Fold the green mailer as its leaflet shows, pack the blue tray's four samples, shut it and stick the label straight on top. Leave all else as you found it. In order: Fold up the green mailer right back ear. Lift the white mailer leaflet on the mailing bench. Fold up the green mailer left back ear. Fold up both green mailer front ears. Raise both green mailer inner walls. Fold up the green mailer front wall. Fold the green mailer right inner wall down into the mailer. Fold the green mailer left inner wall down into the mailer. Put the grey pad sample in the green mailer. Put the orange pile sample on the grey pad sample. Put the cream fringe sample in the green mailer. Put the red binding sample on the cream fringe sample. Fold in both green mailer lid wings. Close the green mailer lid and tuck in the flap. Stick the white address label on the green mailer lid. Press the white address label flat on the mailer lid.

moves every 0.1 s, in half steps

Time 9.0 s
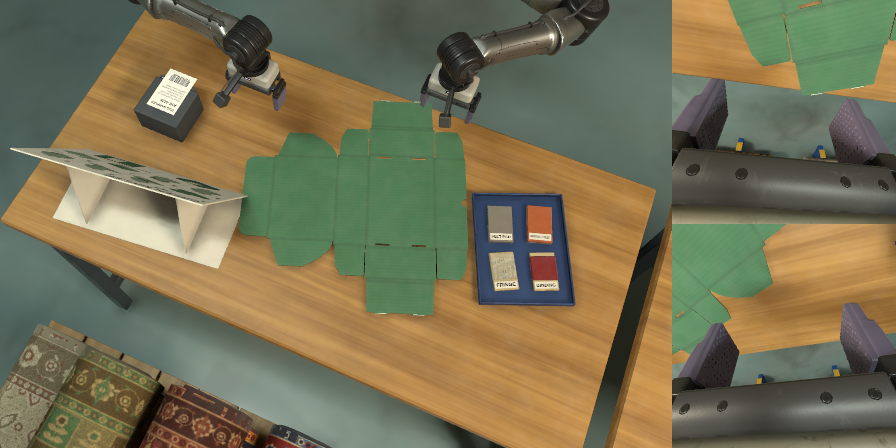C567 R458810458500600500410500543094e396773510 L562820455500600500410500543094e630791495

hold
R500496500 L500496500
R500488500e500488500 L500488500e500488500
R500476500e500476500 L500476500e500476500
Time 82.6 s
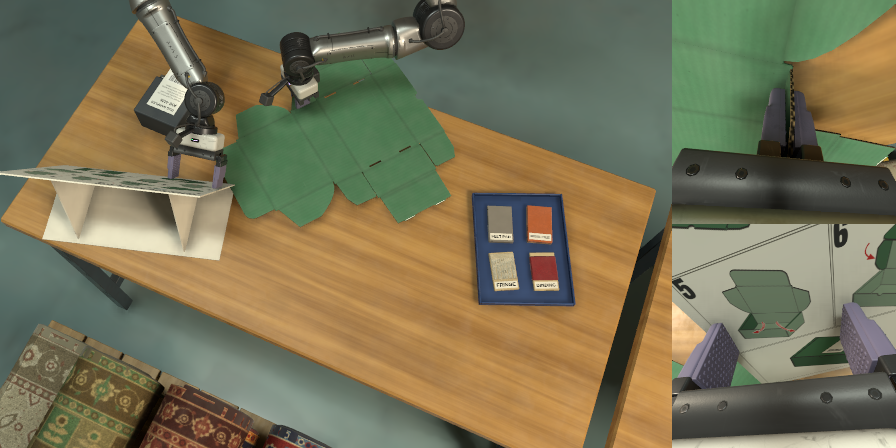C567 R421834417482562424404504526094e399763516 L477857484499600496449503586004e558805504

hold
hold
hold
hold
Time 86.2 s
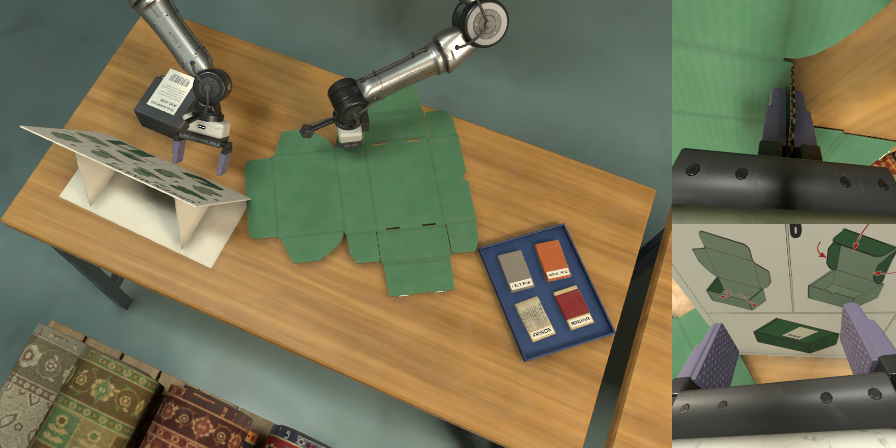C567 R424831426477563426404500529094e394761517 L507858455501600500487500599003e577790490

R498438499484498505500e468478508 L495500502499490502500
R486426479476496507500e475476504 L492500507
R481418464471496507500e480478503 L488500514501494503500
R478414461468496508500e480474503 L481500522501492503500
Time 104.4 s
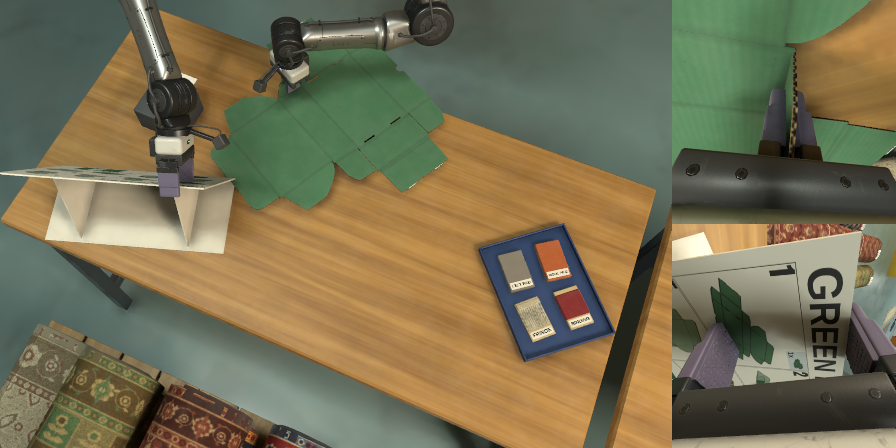C567 R420808401498569427495427431094e403740506 L472857495498600498441500581003e553809510

R467544502495484504500 L558508493504530497500
R463544500493482508500e500544512 L559508491503534495500
Re503544511 L559508491501536494500
R467542502489490512500 L560508490500538496500
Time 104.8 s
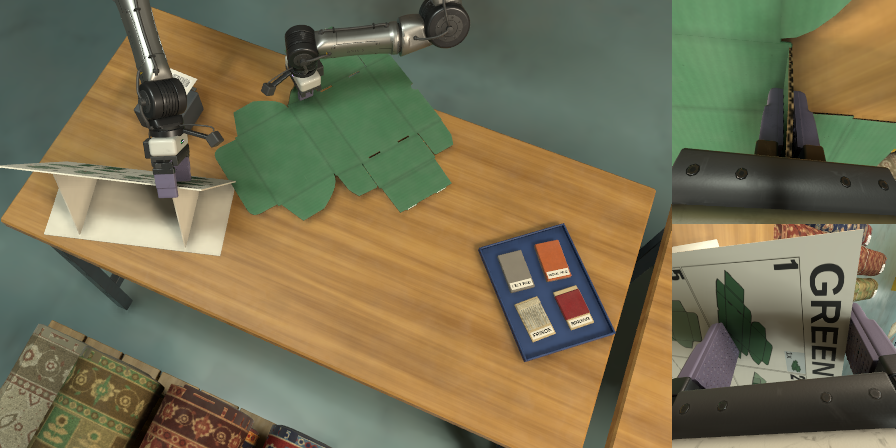C567 R418808400504571429496429429094e401741506 L480857489497600499458500591007e561805505

L560508487502536496500
L560508483501536494500
L556508481501534494500
L555508478500530496500
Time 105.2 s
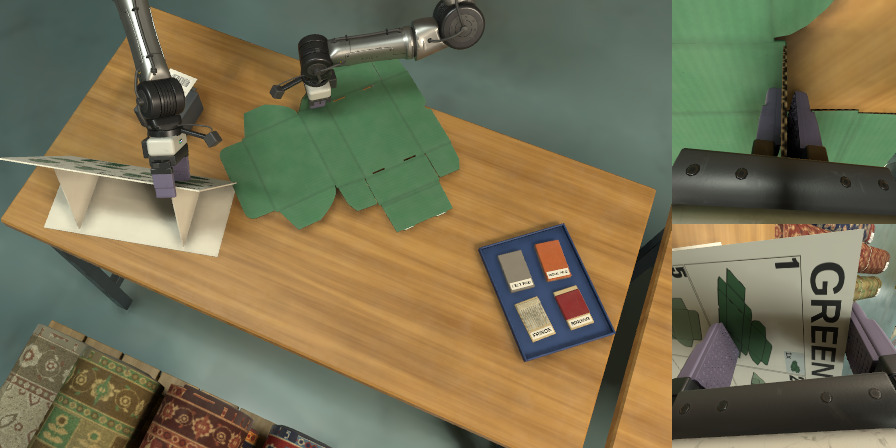C567 R418808401504571430494430429094e401741507 L488857483497600500478499597009e568800500

L554508477500526496500
L552508476498524495500
L542508482498518495500
L534508491497514496500
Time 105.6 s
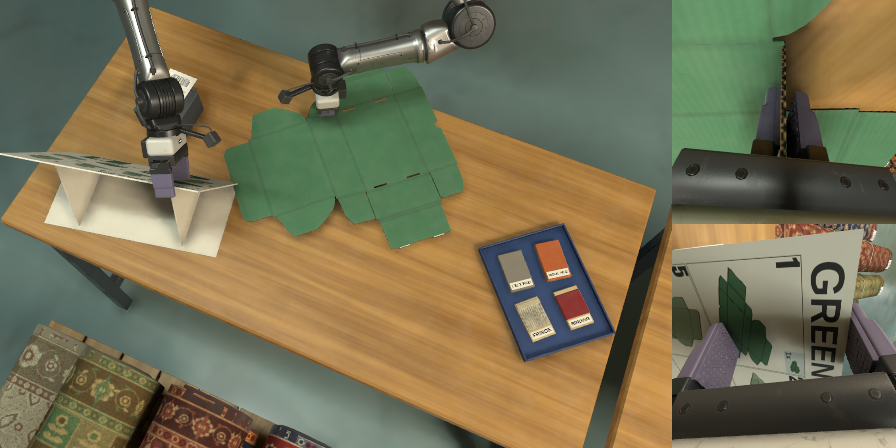C567 R417808401504572430493431428094e401741507 L493857477498600500488499599010e573797496

L525508500
hold
hold
hold
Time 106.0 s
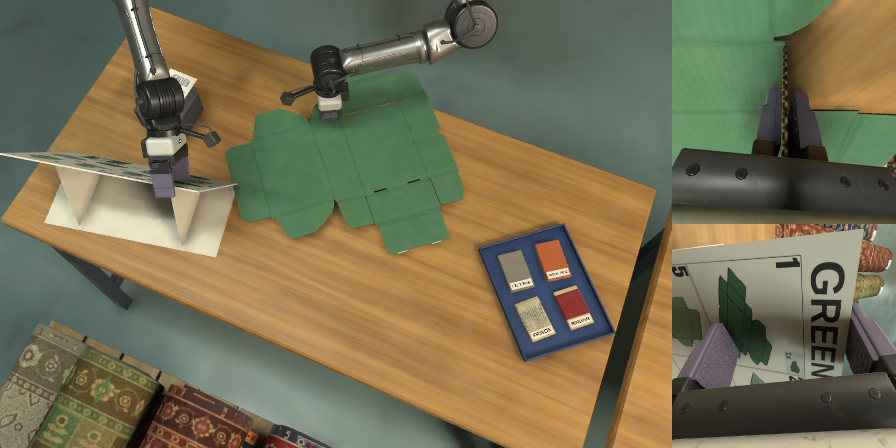C567 R417808401504572430493431428094e401741507 L495857476499600499489501599009e574796496

R479542500485490519500 L513508514501502498500
R481542501485494519500 L513508514501500498500
R485542503486502517500 L511508513503494499500
R488542505489510517500 L509506512503490499500
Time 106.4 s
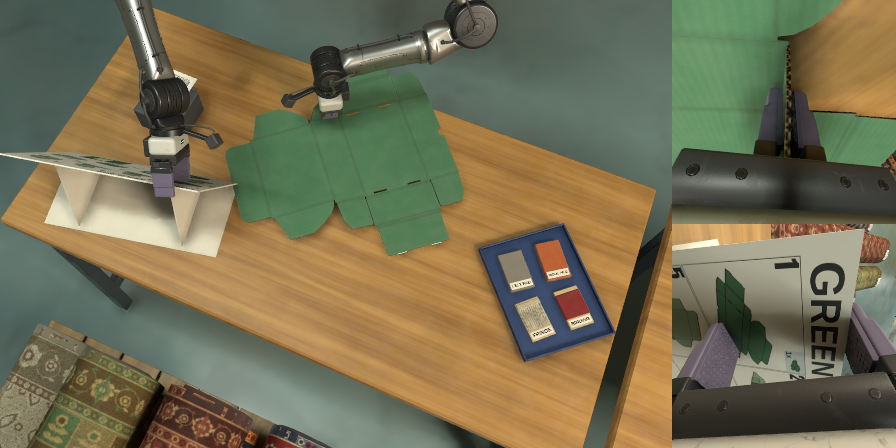C567 R417808401498570429492429430094e401741506 L495857475499600499483500599006e574796496

R492542507490516515500 L508506511503486499500
R495540509491520509500 L508506511500486500500
R500530509495516504500 L505506512500490500500
R501520510497510501500 L505506512500496500500
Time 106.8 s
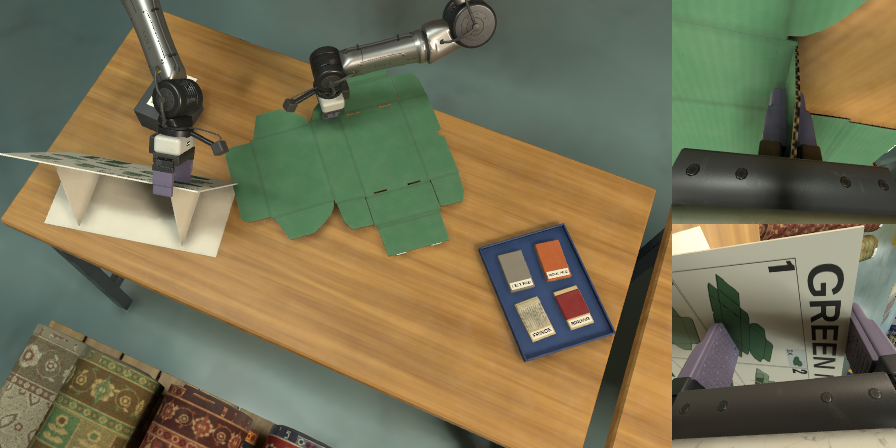C567 R417808401485567428487426434094e403742506 L495857475500600499473501596003e573797497

R504504509
R504488509
R509474505 L503504506501500503500
R510464499
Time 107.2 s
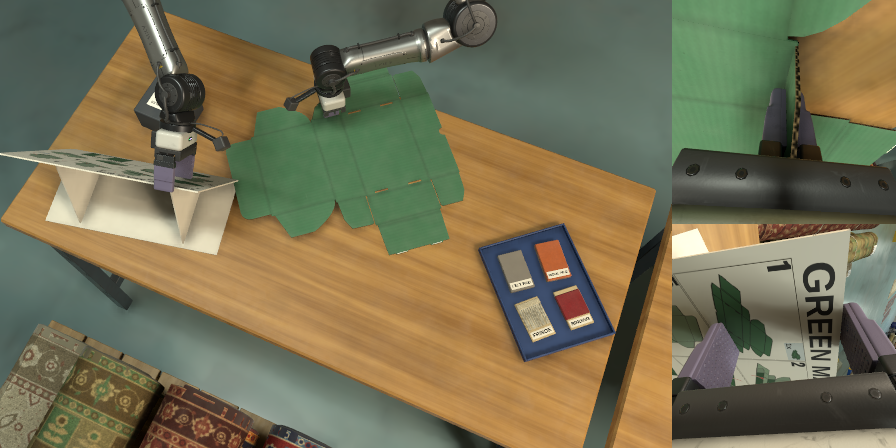C567 R418805402484567428486426434094e402740506 L496857476501600500473500596003e573797497

R520474497500502500500
R533486498503502499500
R542494498504500500500
R540496497e530490487
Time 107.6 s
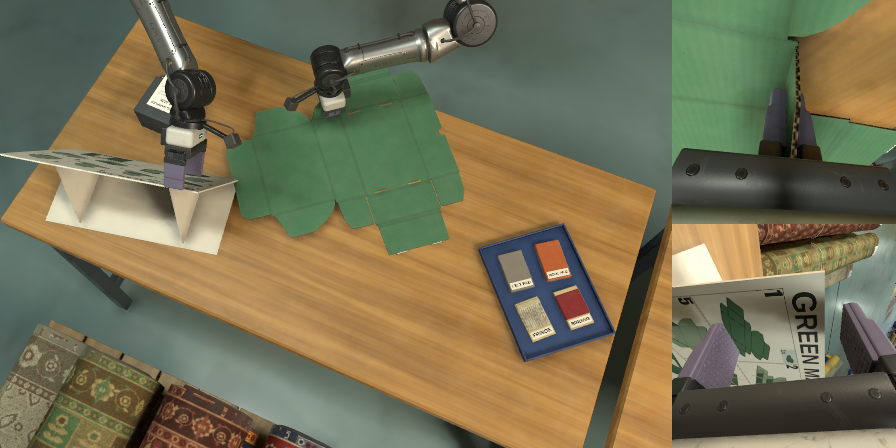C567 R425801402484569429486427433094e404738505 L496857476500600500473500596003e574797497

R531498497503500499500e523496492
R523498496e516498495
hold
R504500500
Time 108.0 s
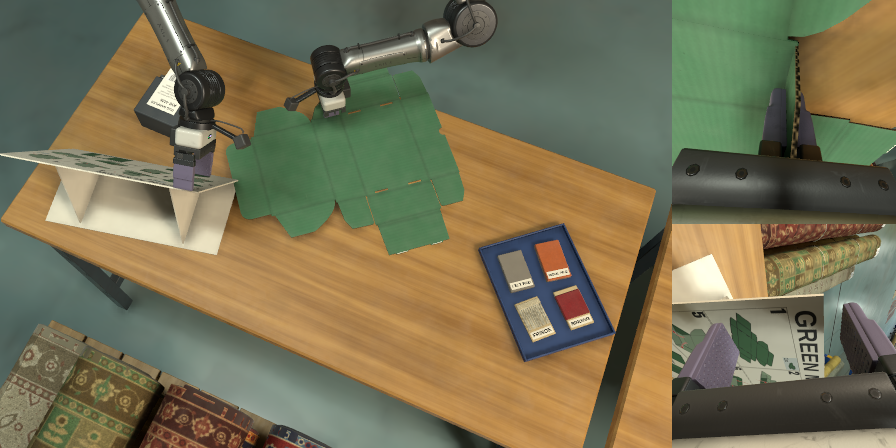C567 R429801401484569430485428432094e408737503 L496857476500600500473500596003e574797497

hold
hold
hold
L500500500499500502500
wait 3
R498504499 L500500500499500502510
R497508496 L500500500500500500500
R497514496
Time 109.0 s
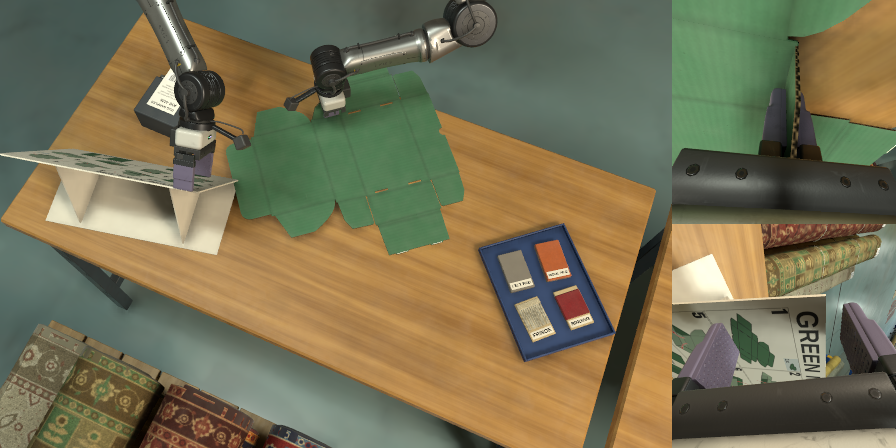C567 R428802401484569430485428432094e408737503 L496857476501600500473501596003e573797497

R497518494
R496522495 L496506500
R496520495501500498500 L491510500501500503500
R496516498 L483512498
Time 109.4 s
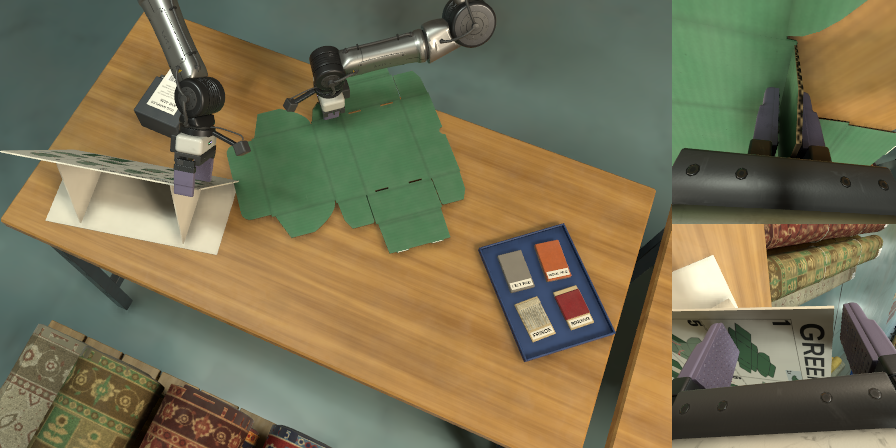C567 R428805400485569430485428432094e410741503 L495858476500600500473500596013e573798497

R499514502 L478512495
R501514503 L479514493
R499512502 L482516495
R499510502 L487518500
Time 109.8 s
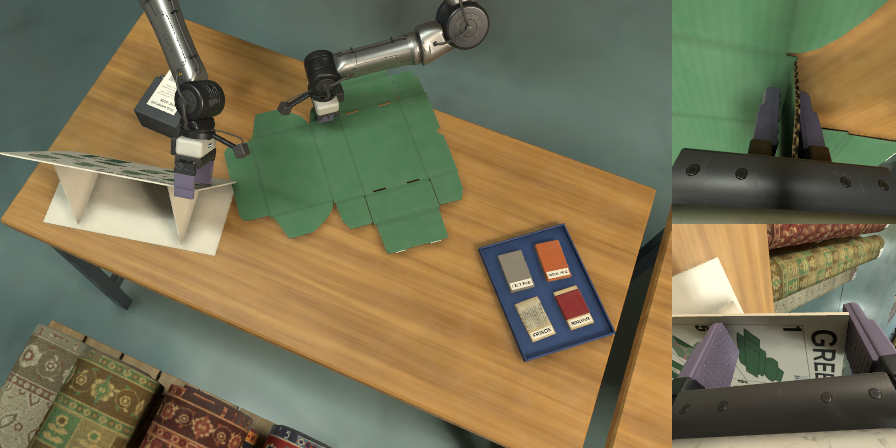C567 R428808399485569429485428432094e411743503 L492859475500600500473500596013e569798497

R502510505 L491520504
L493520508
R501510507 L493520508
L493520508501502498487
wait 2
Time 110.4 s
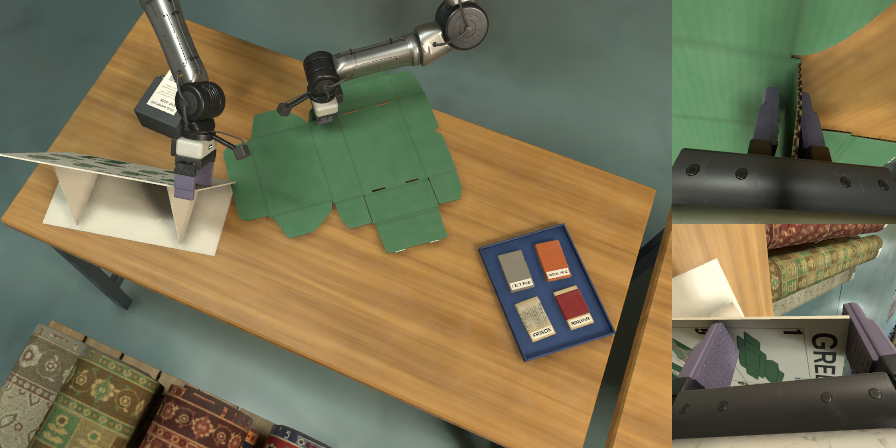C567 R428808399484569429485427433094e411743503 L491859474499600500473500596013e569799497

hold
hold
hold
hold
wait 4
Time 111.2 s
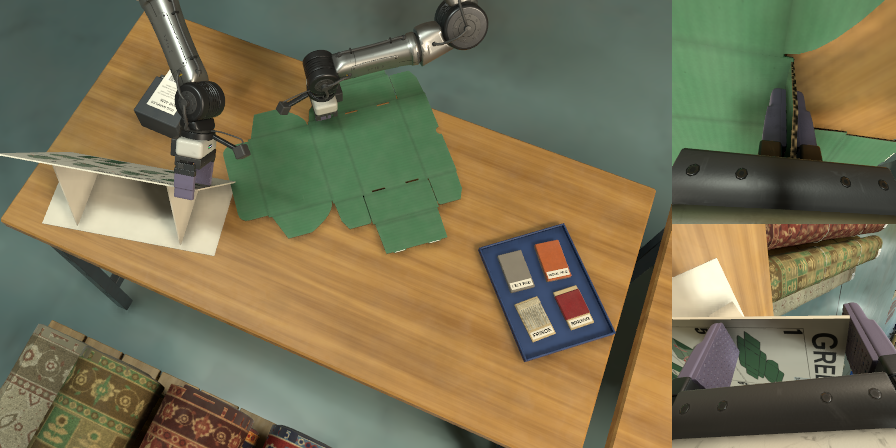C567 R428808399485569429485427433094e411743503 L491859475499600501473499596003e569799497

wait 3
R502512505
R502518505
R501524507
R502528508
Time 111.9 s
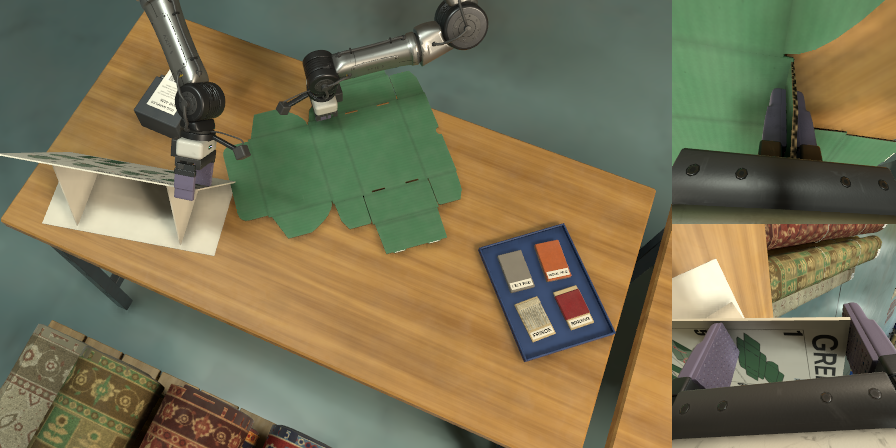C567 R428808399485569429486427433094e412743503 L491859475499600501473499596003e569799497

R502534508
R502538508
R501540510
R501542510503502499500
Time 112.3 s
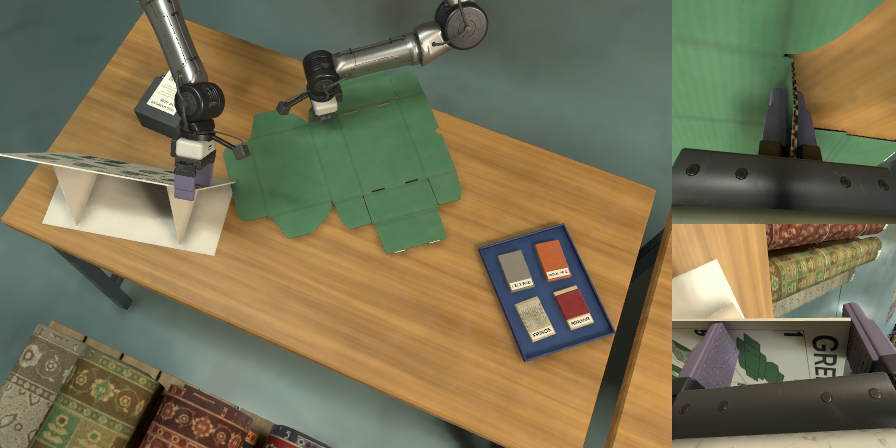C567 R428808399485569429486427433094e412744504 L491859475499600501473499596003e569799497

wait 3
R501544510 L501518503
L504518505
L509518509
L515518515
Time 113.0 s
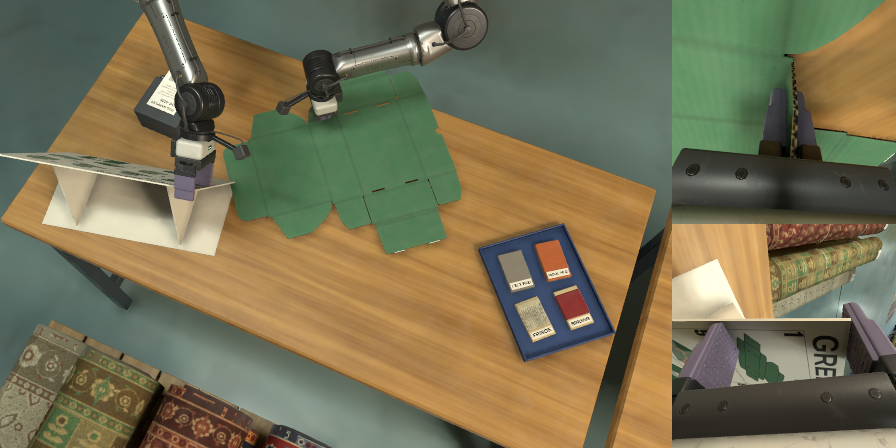C567 R428808399485569429486428433094e412744504 L491859475499600500473499596003e569799497

L521520520
L525520525501500498500
L531522531
L536526534
